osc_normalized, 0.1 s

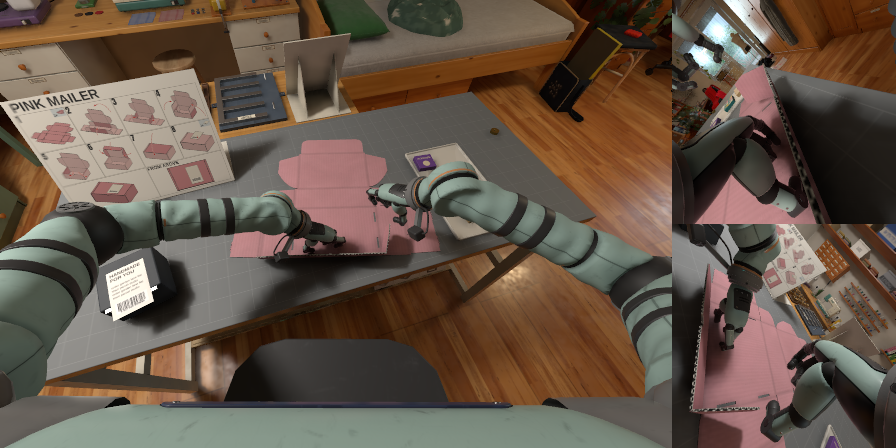R 440 -110 120, 9 2 -100, 70 71 7, 31, tips 12 9 91, 13 70 91, 5 36 63. L 408 31 1, 1 0 -100, -20 98 0, 31, tips 13 -9 91, 13 -69 91, 5 -37 62. Base. Head 0 55. Camera 80 0 626, 55 0 -84, 0 -100 0

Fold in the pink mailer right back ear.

[0.113, -0.050, -0.016, 0.005, -0.037, 0.064, 0.22, 0.000, 0.000, 0.000, 0.000, 0.000, 0.000, 0.000, 0.000, 0.000, 0.000, 0.000, 0.000, 0.000, 0.000, 0.000, 0.16, 0.000, 0.000, 0.000, 0.000, 0.000, 0.000, 0.000, 0.000, 0.000, 0.000, 0.000, 0.000, 0.000, 0.000]
